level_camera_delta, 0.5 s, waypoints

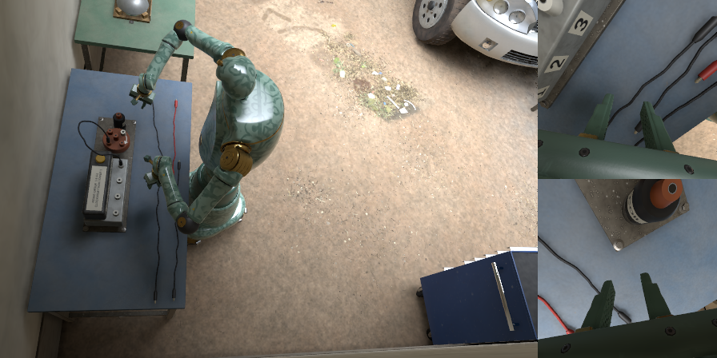R -190 1785 1169, -22 98 2, -96 -22 20, 35. L -66 1800 749, -15 99 -4, 85 15 51, 36. Base. Camera 1924, 24 88 41, 96 -26 0

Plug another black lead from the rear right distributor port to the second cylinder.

R531550625559471480500 L567538460452521464500 B500500500
